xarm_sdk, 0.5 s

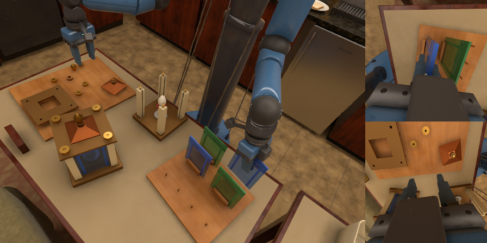R 499 -293 222, 0 0 -100, -100 1 0, 45. L 406 386 159, 4 21 -98, 98 -20 0, 7. Base. Camera 847 386 765, -55 -33 -77, -64 75 13
right.set_servo_cartesian([499.2, -293.4, 221.6, 179.7, 0.0, -90.7])
right.set_gripper_position(411)
left.set_servo_cartesian([405.8, 385.8, 159.1, -180.0, -12.2, 78.2])
left.set_gripper_position(68)
base.move(0.0, 0.0, 0.0)

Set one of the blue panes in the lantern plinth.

right.set_servo_cartesian([499.1, -293.6, 221.6, 179.7, 0.0, -90.7])
left.set_servo_cartesian([400.0, 336.1, 246.3, -176.0, -14.1, 50.4])
left.set_gripper_position(0)
base.move(0.1, 0.1, 0.0)
